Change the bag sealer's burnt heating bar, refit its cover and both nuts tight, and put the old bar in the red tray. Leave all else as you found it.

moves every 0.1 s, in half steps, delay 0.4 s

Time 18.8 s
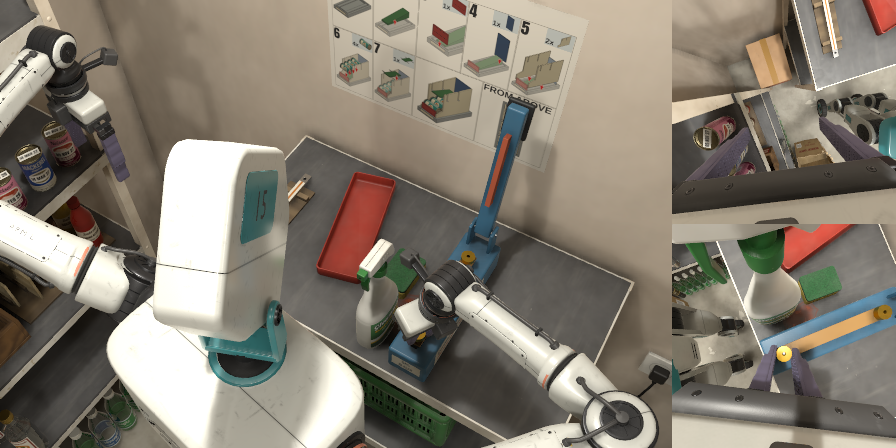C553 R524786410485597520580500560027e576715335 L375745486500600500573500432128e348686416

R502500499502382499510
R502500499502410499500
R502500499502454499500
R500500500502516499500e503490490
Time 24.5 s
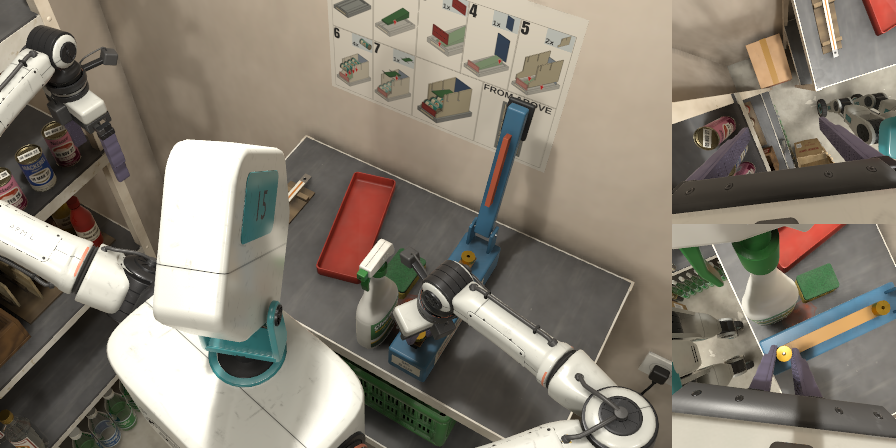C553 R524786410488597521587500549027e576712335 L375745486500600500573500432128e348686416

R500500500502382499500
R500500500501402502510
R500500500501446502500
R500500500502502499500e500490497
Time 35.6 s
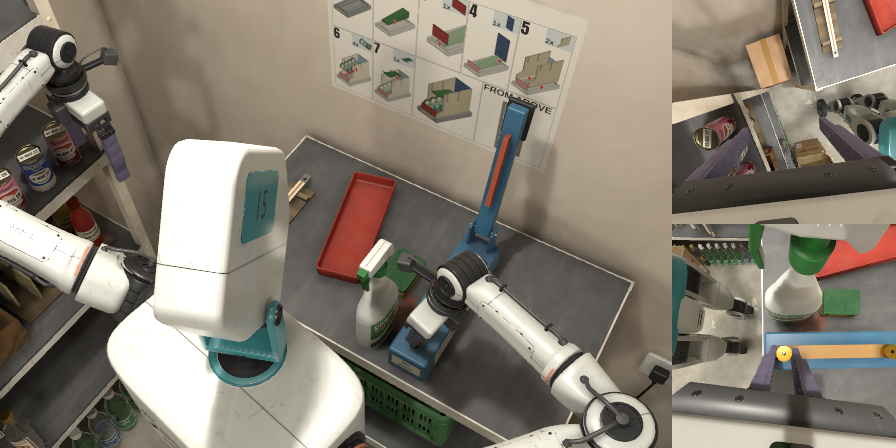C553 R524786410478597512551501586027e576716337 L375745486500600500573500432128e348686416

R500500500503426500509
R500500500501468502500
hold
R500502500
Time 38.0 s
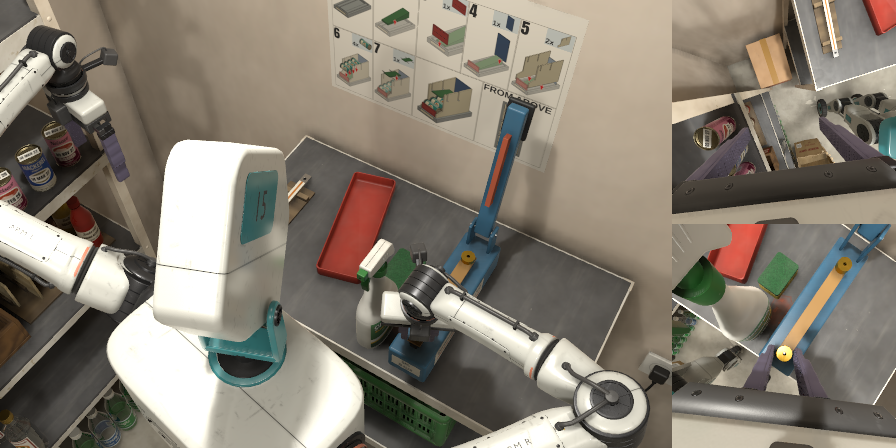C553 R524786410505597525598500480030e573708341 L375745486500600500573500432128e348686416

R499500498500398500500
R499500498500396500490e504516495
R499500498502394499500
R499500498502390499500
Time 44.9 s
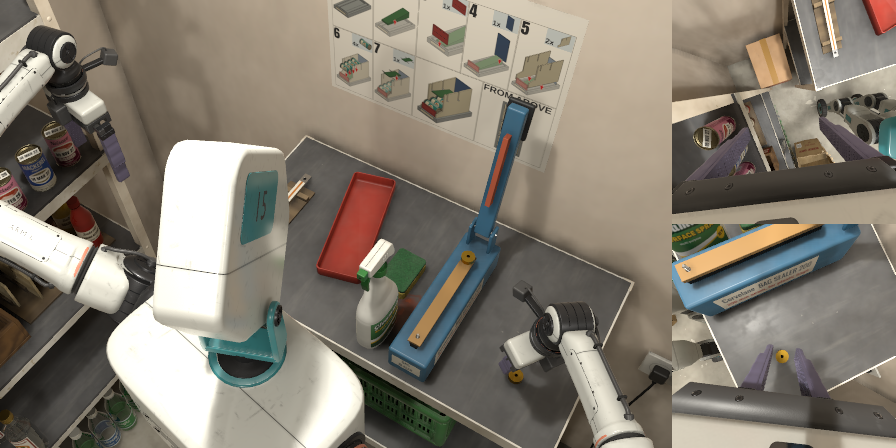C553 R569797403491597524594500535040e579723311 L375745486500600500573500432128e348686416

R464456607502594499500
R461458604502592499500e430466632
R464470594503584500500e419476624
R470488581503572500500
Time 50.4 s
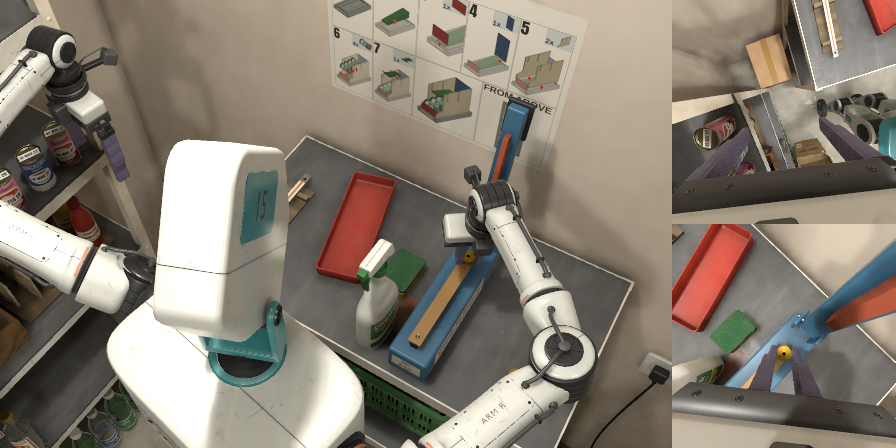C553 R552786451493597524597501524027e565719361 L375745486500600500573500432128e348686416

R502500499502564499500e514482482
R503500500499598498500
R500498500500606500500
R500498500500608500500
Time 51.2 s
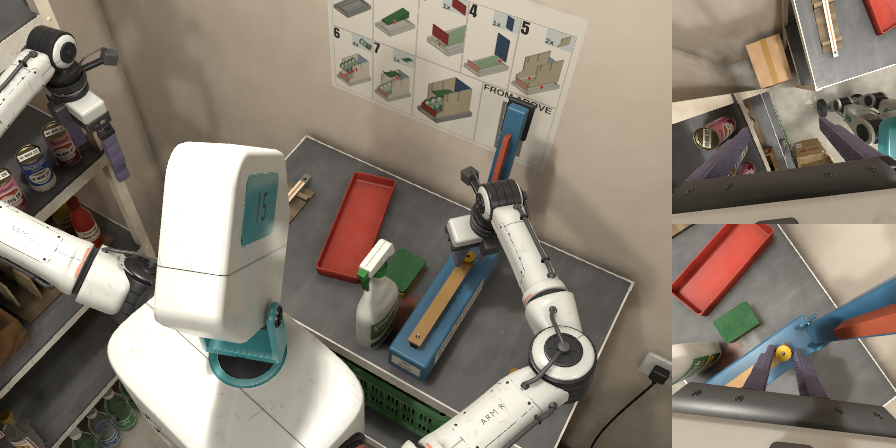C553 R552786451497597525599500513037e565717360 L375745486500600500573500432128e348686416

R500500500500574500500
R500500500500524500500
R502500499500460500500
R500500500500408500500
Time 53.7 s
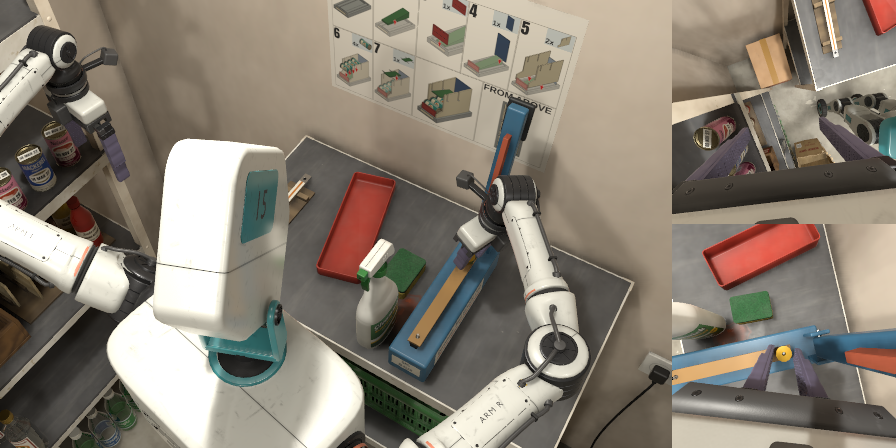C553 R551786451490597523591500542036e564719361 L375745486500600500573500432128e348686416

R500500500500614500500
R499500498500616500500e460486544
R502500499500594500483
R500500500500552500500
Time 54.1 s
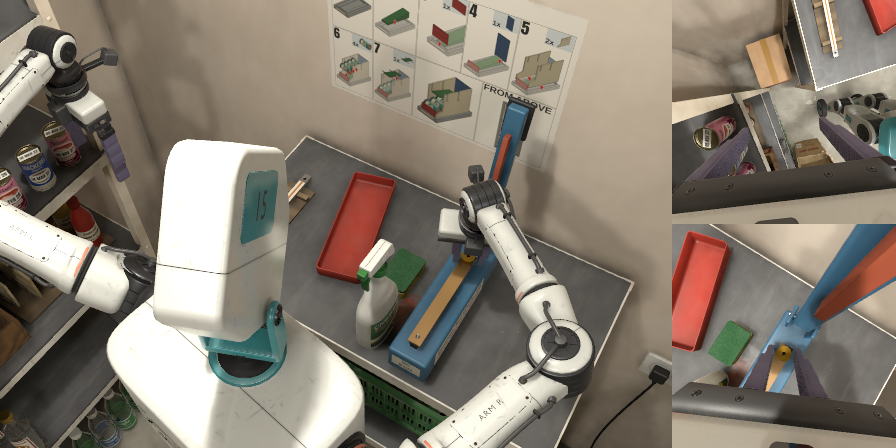C553 R552786451510597523592500462036e562714363 L376745486500600500573500432128e348686416

R500500500501492502500
R500500500501430502500e531500468
R498500501500394500500
R500500500500386500500
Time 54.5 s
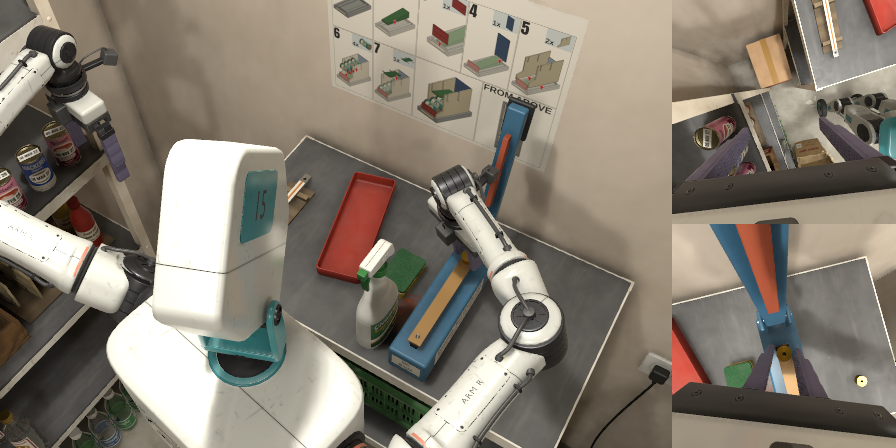C553 R552786451522597513551500414036e556712370 L375745486500600500573500432128e348686416

R500500500500388500500e528520467
R500500500500390500490
R500500500500392500500
R500500500502392499500
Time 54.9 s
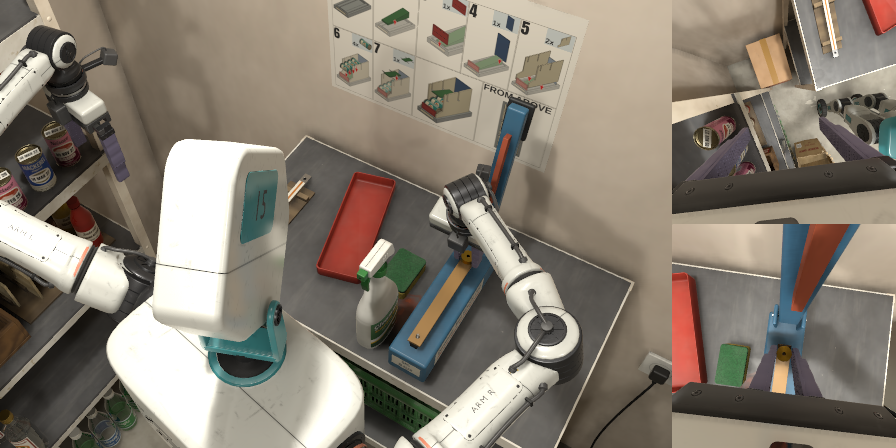C553 R552786451509597523593500463027e563714363 L375745486500600500573500432128e348686416

R500500500502400499510e488518518
R500500500502434499509
R500500500502478499500
R500500500500536497500
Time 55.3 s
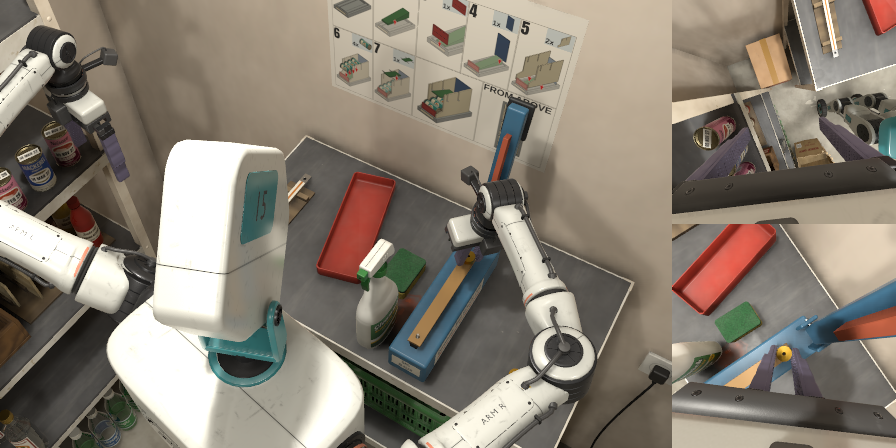C553 R552786451491597523594501534027e565718361 L375745486500600500573500432128e348686416

R503500500499584498500e514480478
R501498502500604500500
R500500500500606500500
R500500500500608500500e488472511
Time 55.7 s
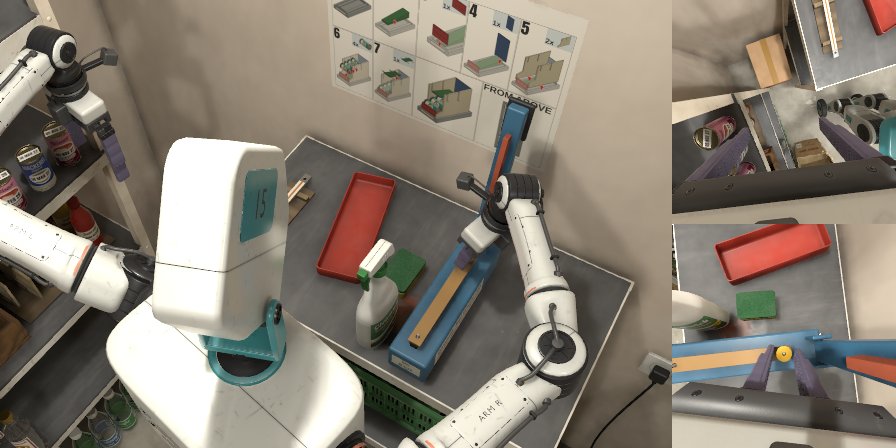C553 R551786451486597520582500558036e564721362 L375745486500600500573500432128e348686416

R500500500501612502500
R500500500501614502500e468476535
R500500500500616500500
R502498499500594500483
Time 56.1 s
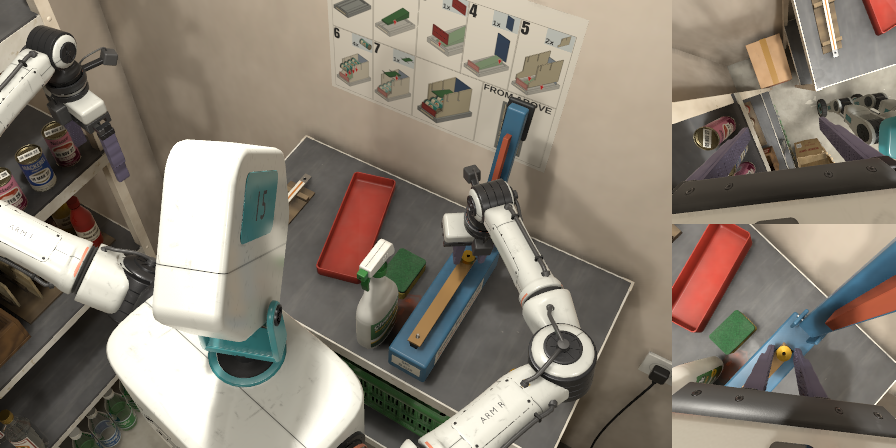C553 R552786451505597524598500482036e564715362 L375745486500600500573500432128e348686416

R500500500500552500500
R500502500500492500500
R500502500501430502500e531500468
R498500501501394502500
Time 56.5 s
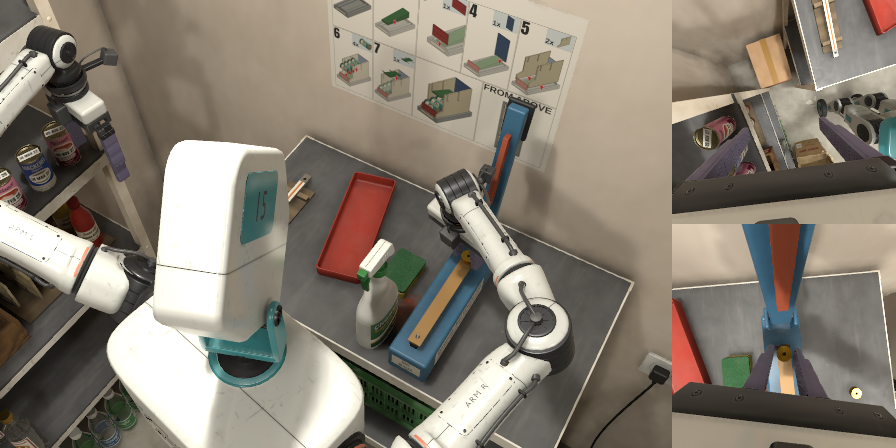C553 R552786452520597515561500420036e558712368 L375745486500600500573500432128e348686416

R498500501500386500500
R498500501500388500500e528522467
R498500501500390500490
R500500500499392498500
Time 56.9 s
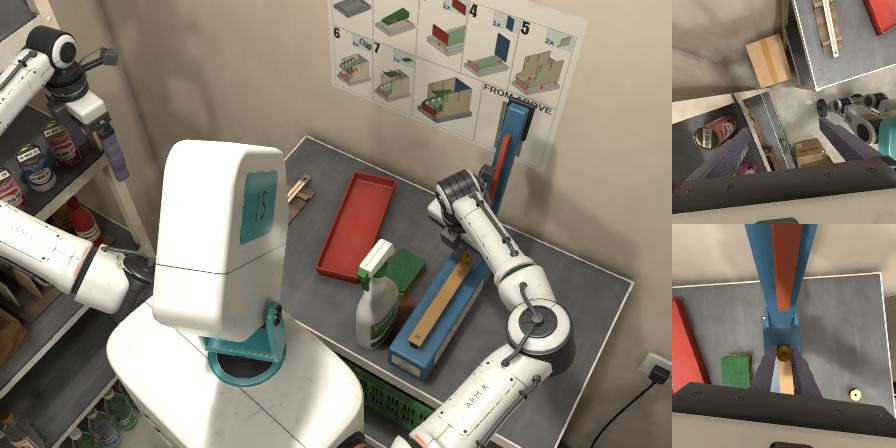C553 R552786451516597519576500435027e558712367 L375745486500600500573500432128e348686416

R500500500499392498500
R500500500500400500510e485514521
R500500500502434499500
R500500500502478499500
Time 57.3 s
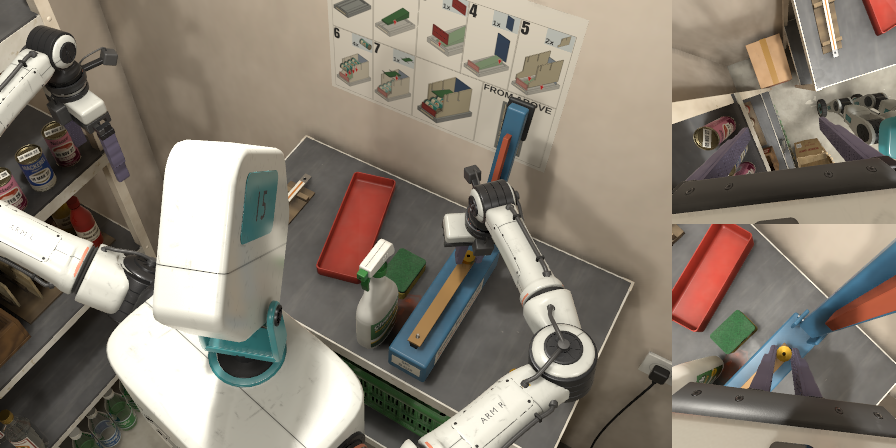C553 R552786451494597524597500524026e565718361 L375745486500600500573500432128e348686416

R501500502500536500500
R501500502499584498500
R502500499500604497500
R500500500502608499500
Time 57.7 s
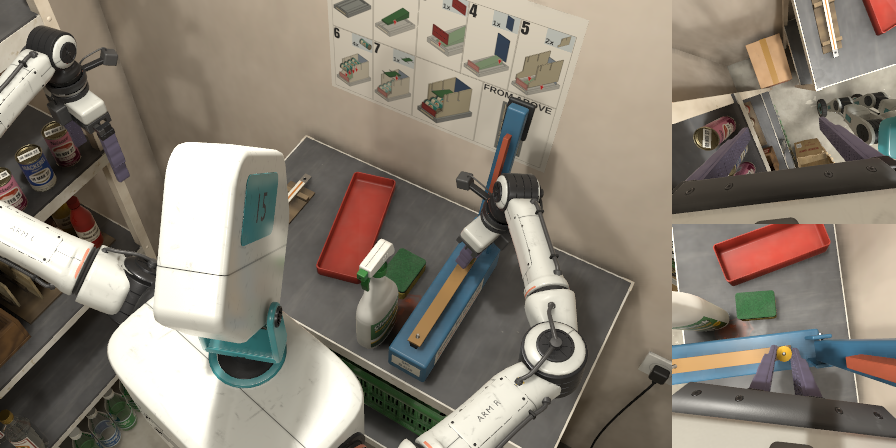C553 R551786451483597519574500567026e563720363 L375745486500600500573500432128e348687416

R502500499501610502500e490468510
R500500500500610503500
R500500500498612501500
R500502500500616500500e458486545
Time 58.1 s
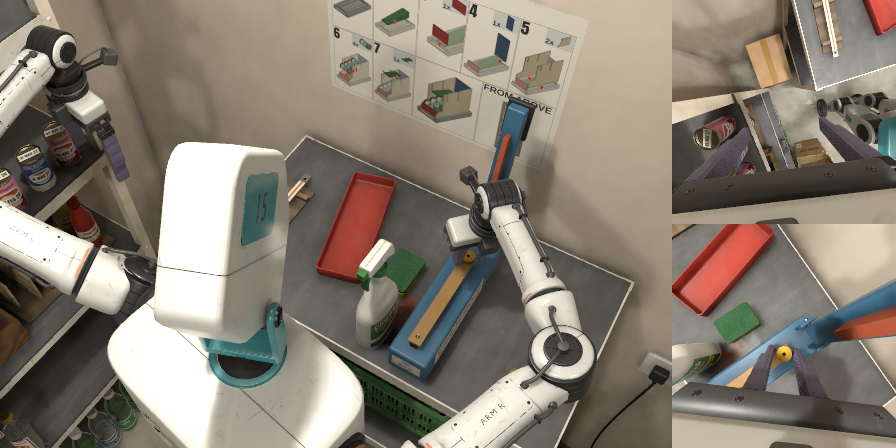C553 R552786451500597525600499502036e565717360 L375745486500600500573500432128e348687416

R502498499502594499483
R500498500500552500500
R500500500501492502500
R500502500501430502500e531500468
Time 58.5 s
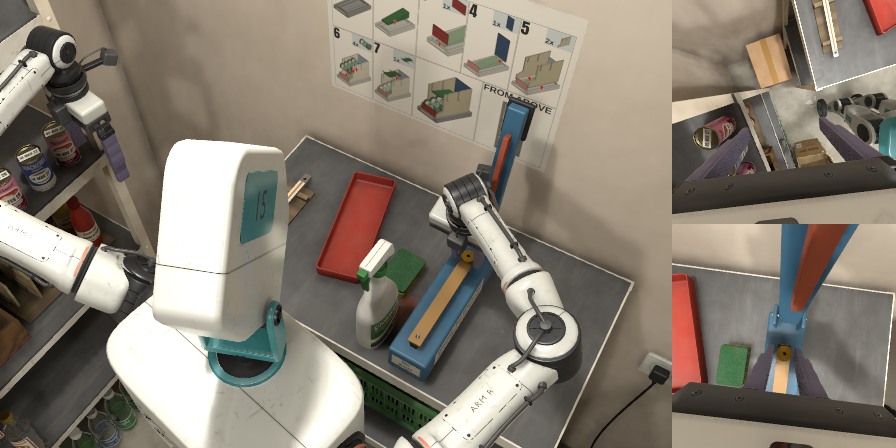C553 R552786451517597519575500434036e560712365 L375745486500600500573500432128e348686416

R500500500500394500500
R498500501500386500500
R498500501500388500500
R498500501500392500500e518522480
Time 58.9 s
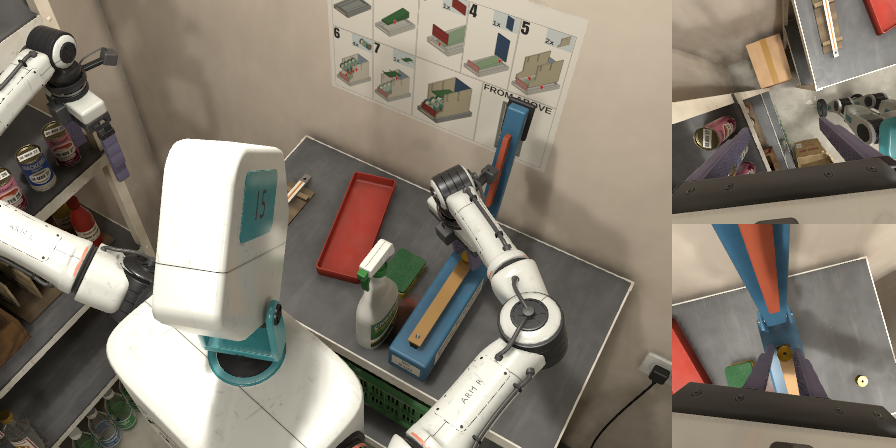C553 R552786451520597515561500421027e556711370 L375745486500600500573500432128e348686416

R498500501500392500490
R498500501499392498500
R500500500502400499510
R500500500502434499500
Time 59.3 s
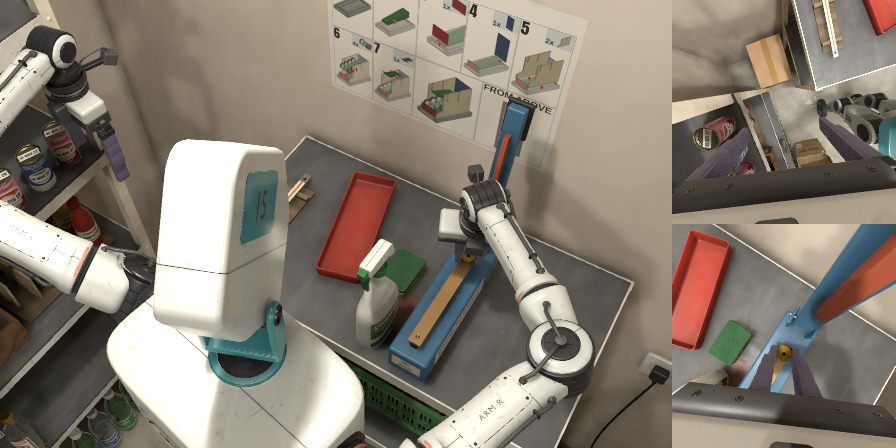C553 R552786451499597525600500504026e565716360 L375745486500600500573500432128e348686416

R500500500502470499500
hold
hold
hold
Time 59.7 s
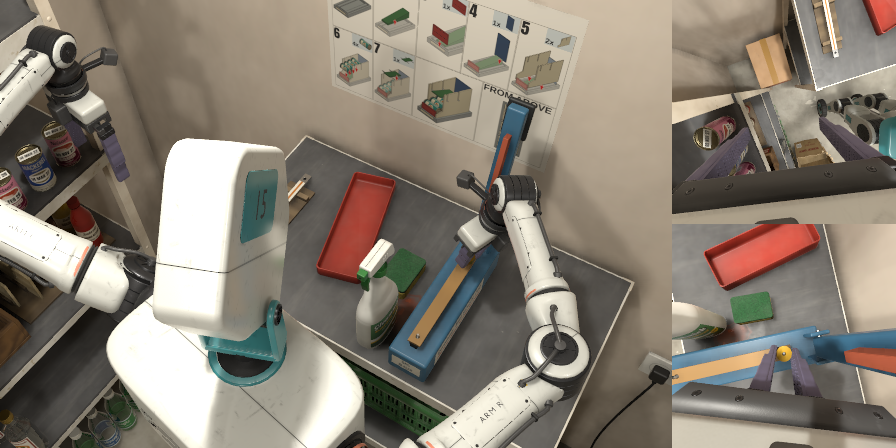C553 R551786451483597519575500566036e563721363 L375745486500600500573500432128e348686416

hold
hold
R501500502500544500500e509486486
R501498502500590500500
R502498499500606500500e508468484
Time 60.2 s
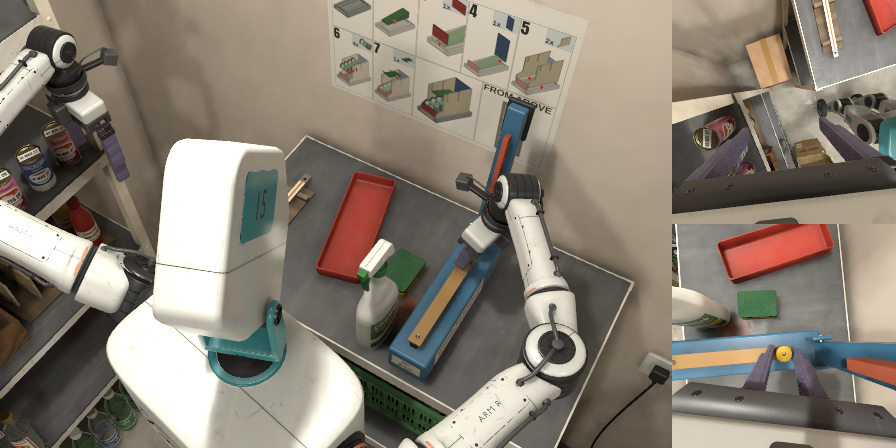C553 R551786451483597519572500569036e563721364 L375745486500600500573500432128e348686416

R500500500498608501500
R500500500500608503500
R500500500501610502500
R502500499500614500500e467476536
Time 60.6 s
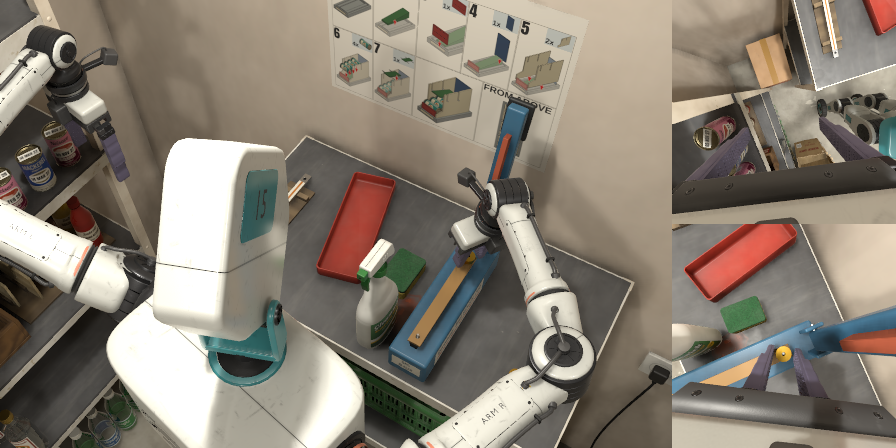C553 R552786452492597524595499532036e565719361 L375745486500600500573500432128e348686416

R500500500498618501500
R500498500500594500483
R500500500500550500500
R502500499500492500500e504496495
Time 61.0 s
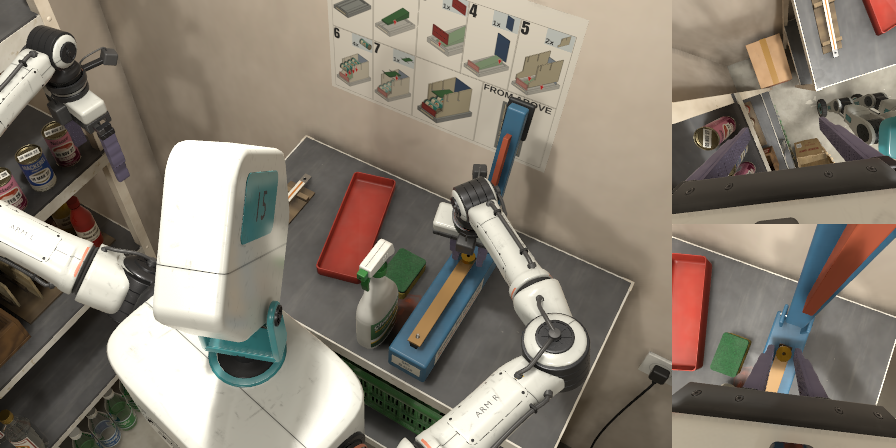C553 R552786451512597522588500452036e562713363 L375745486500600500573500432128e348686416

R500500503501430502500e532500465
R500500503501394502500
R498500501500386500500
R498500501500388500490e528520467
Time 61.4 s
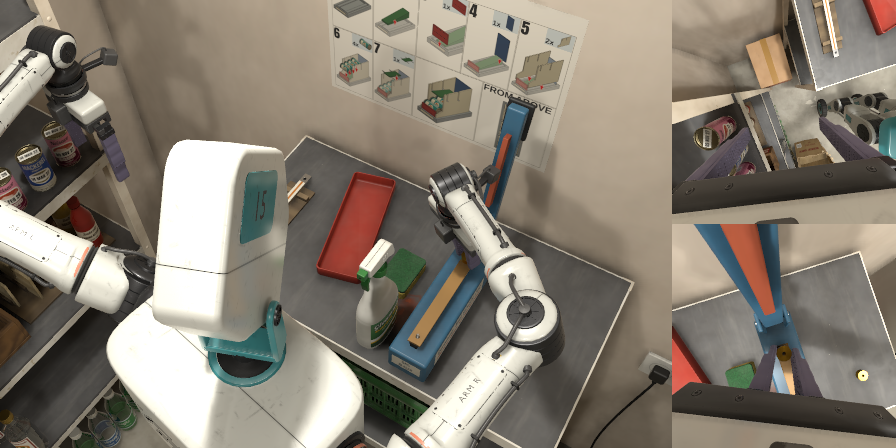C553 R552786451521597513555499416027e556711370 L375745486500600500573500432128e348686416

R498500501500390500500
R498500501502392499500
R498500501502392499500
R500500500500400500510e487520519
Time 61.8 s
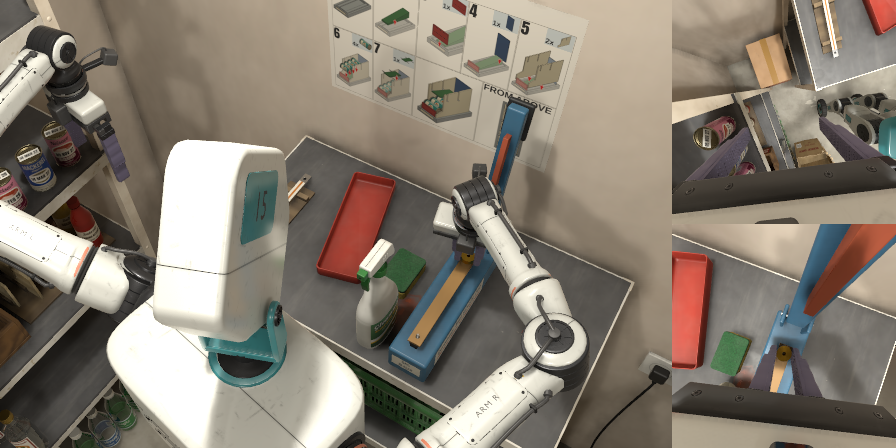C553 R552786451504597524599500483027e564714362 L376745486500600500573500432128e348686416

R500500500500434500509
R500500500502478499500
R501500502502536499500
R501500502502584499500e515478479
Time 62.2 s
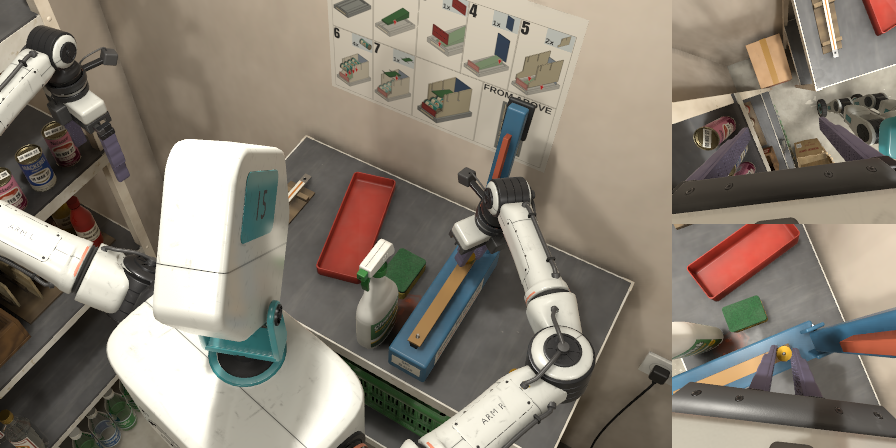C553 R551786451485597520581501559027e563720363 L375745486500600500573500432128e348686416

R501500502500604500500
R502500499500606500500
R502500499500608500500e488470511
R500500500500612500500
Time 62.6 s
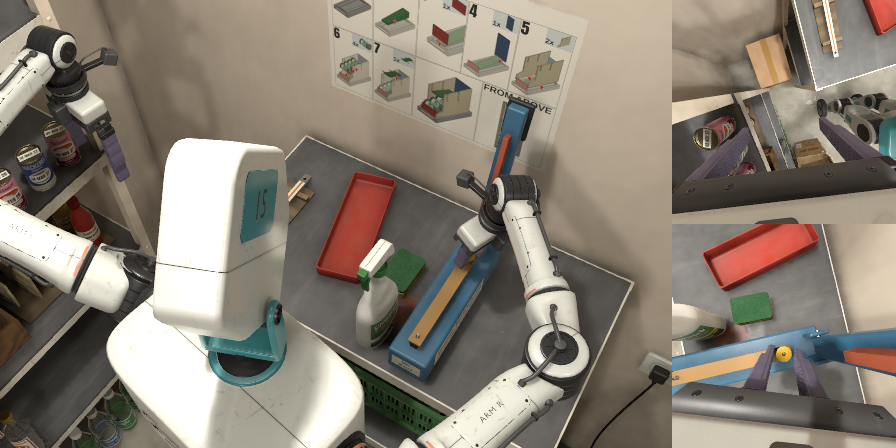C553 R552786452490597523591500541036e564719361 L376745486500600500573500432128e348686416

R500500500501614502500e467474536
R500502500501616502500
R502500499500594500483
R502500499500552500500
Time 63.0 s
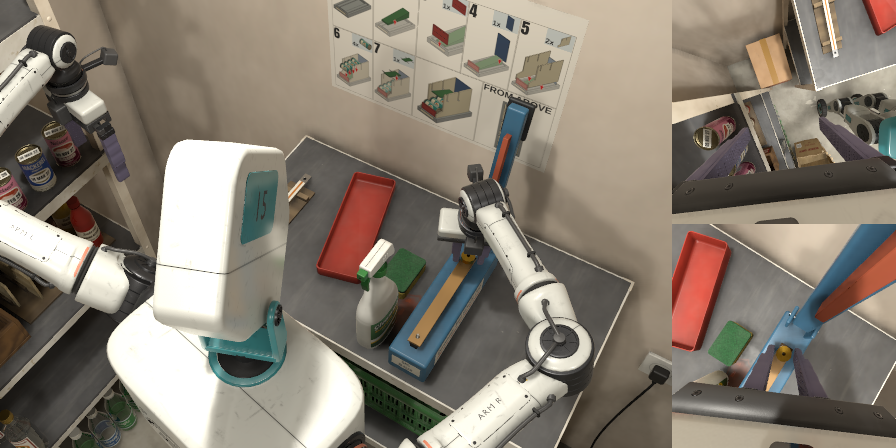C553 R552786451508597524596499472036e564714361 L375745486500600500573500432128e348686416

R500500500501492502500
R500500500498430501500e529504469
R498500501500394500500
R498500501500386500500e537512459
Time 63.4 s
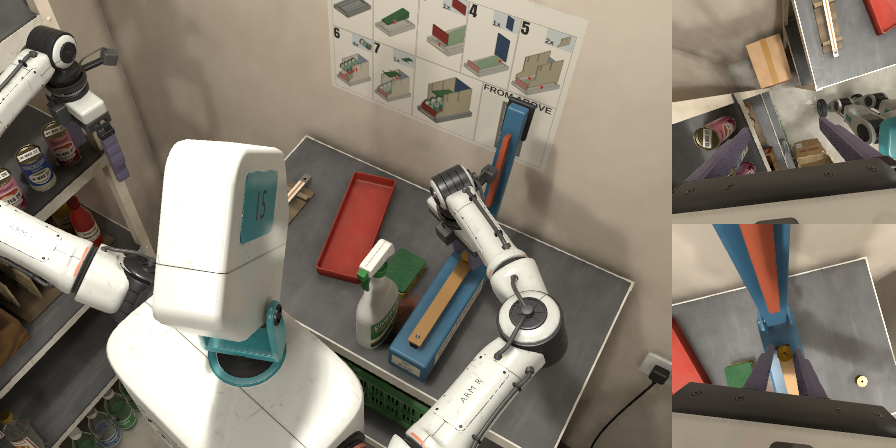C553 R552786452522597513549500413034e555711371 L375745486500600500573500432128e348686416

R498500501500388500500
R498500501500390500490
R500500500500392500500
R500500500499392498500e496526508
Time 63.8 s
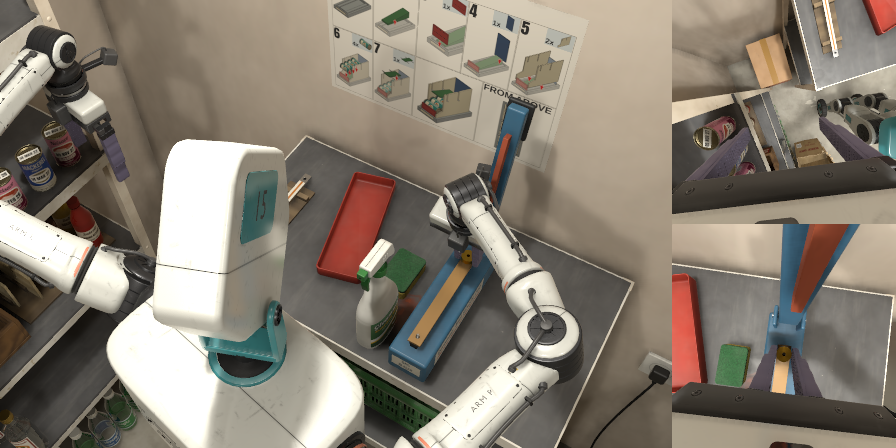C553 R552786452512597523588500453027e560712365 L375745486500600500573500432128e348686416

R500500500500400497510
R500500500502434499500
R500500500502478499500
R501500502500536497500e507488490
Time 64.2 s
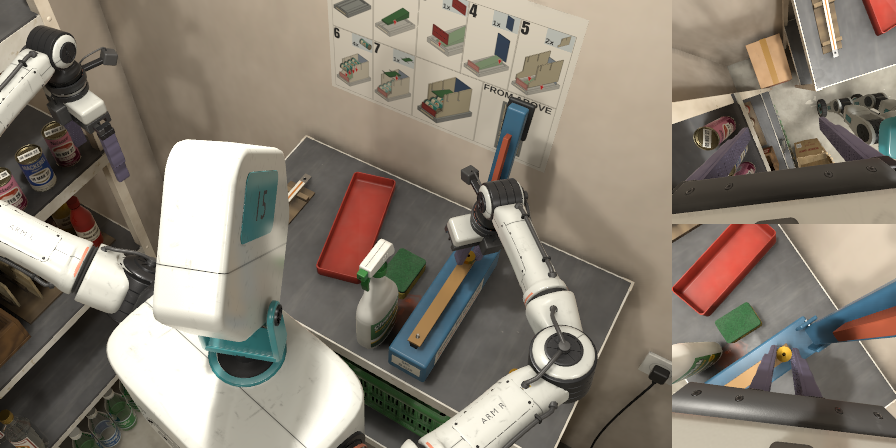C553 R551786452491597524594501534027e565718361 L375745486500600500573500432128e348686416

R503500500499584498500
R502500499500604500500e508468484
R500500500500606500500
R501498502500608500500
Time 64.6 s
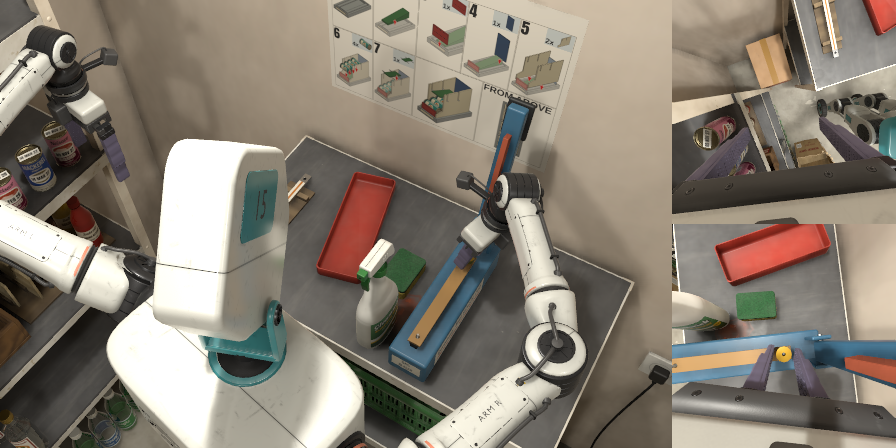C553 R551786452486597521582500558037e563720363 L375745486500600500573500432128e348686416

R500500500501612502500
R502502499501614502500e468476535
R502500499500616500500
R500498500500594500482
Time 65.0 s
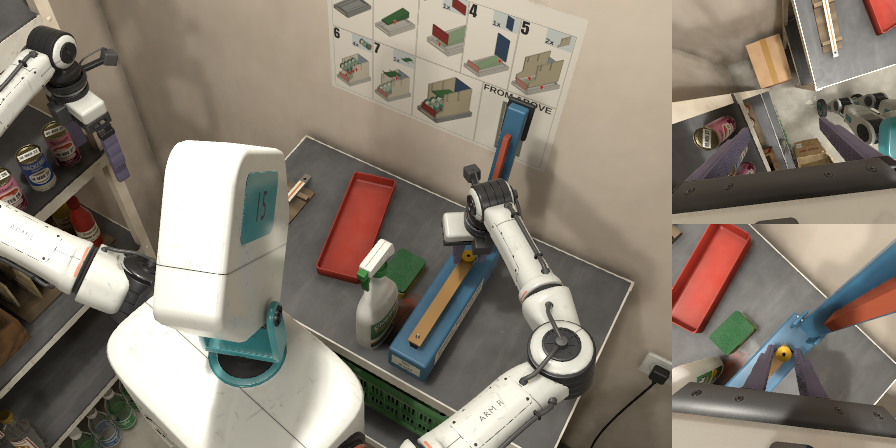C553 R552786452505597525598499482037e563714362 L375745486500600500573500432128e348686416

R499500498500550500500
R502502499501492502500
R500502500501430502500e531504471
R498500501500394500500
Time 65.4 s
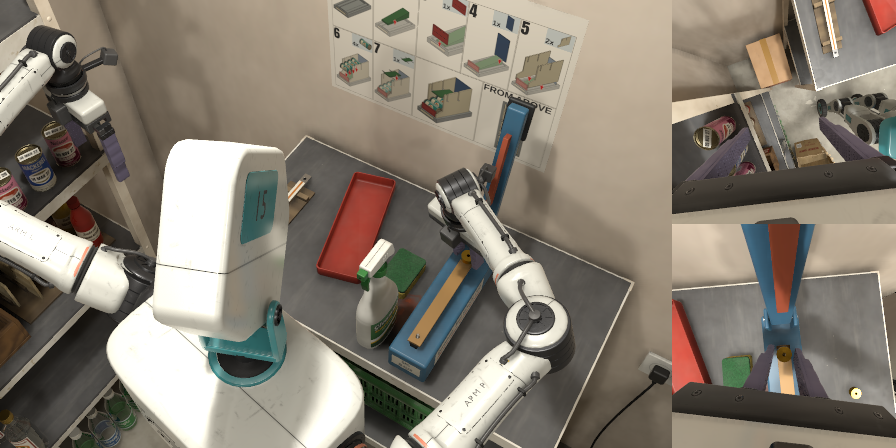C553 R552786452521597514555500417037e556710370 L375745486500600500573500432128e348686416

R498500501500386500500e537514459
R498500501500388500500
R498500501500392500500
R498500501500392500490
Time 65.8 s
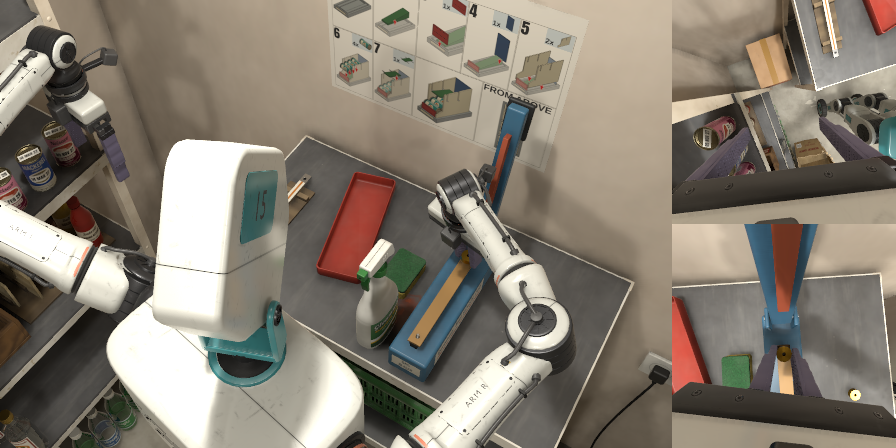C553 R552786451514597521583500444026e560712365 L375745486500600500573500432128e348686416

R500500500500392500500e495520511
R500500500500400500510
R500500500502434499500
R500500500502470499500
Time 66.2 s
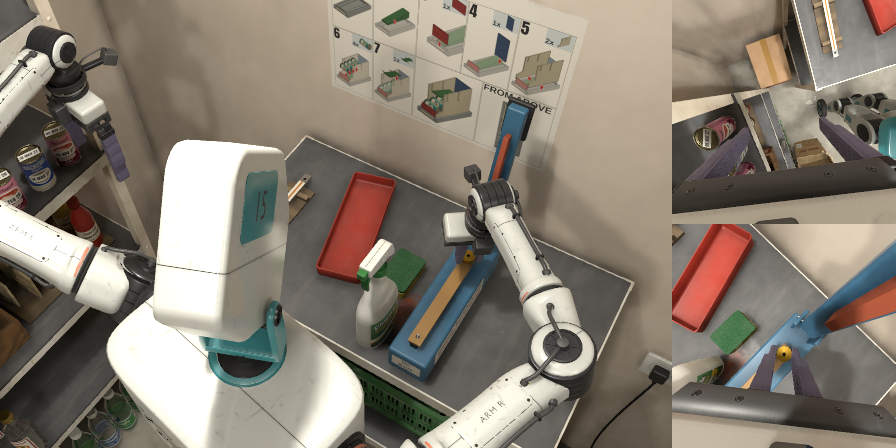C553 R552786452494597524597500524026e565718361 L375745486500600500573500432128e348686416

hold
R500500500
hold
hold
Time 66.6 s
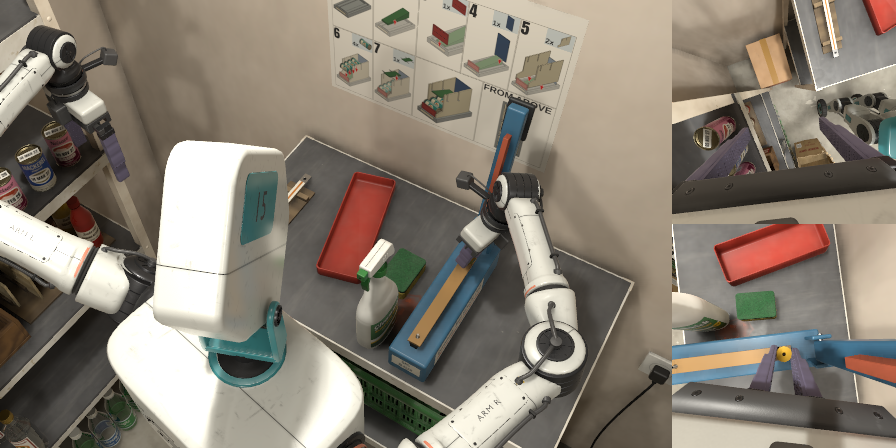C553 R551786452482597518573500569036e562720364 L375745486500600500573500432128e348686416

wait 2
R501500502500544500500
R503500500500590500500
R502498499500606500500e510470483
R500498500500608500500
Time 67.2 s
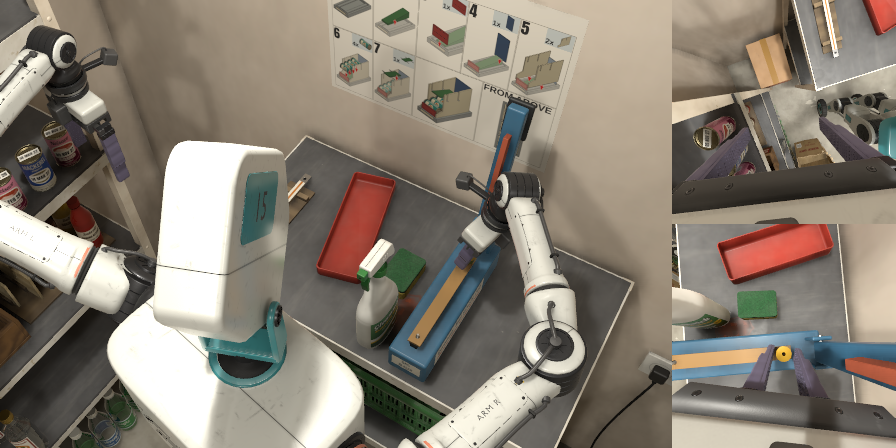C553 R551786452483597519572500569036e562720364 L375745486500600500573500432128e348686416

R500500500500608500500
R500502500500610503500e478476524
R500500500500614503500
R502500499500618500500e457482546
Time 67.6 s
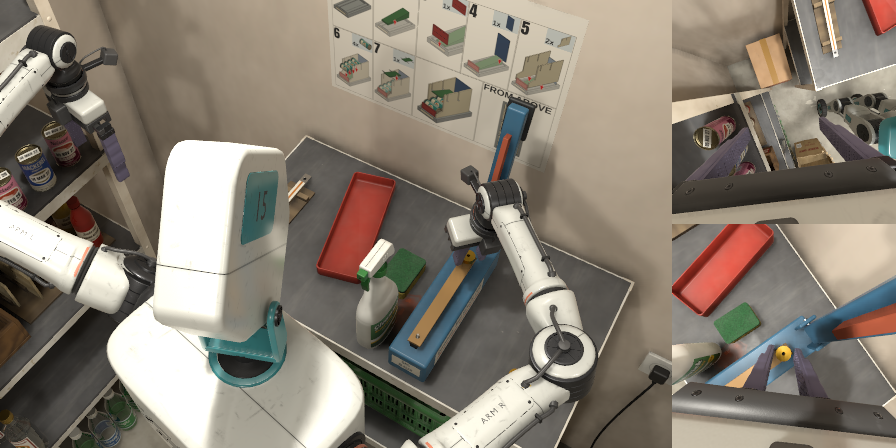C553 R552786452497597525599499512036e565717360 L375745486500600500573500432128e348686416

R500500500500594500483
R500500500500550500500
R502500499500492500500
R500500500500430500500e530498466
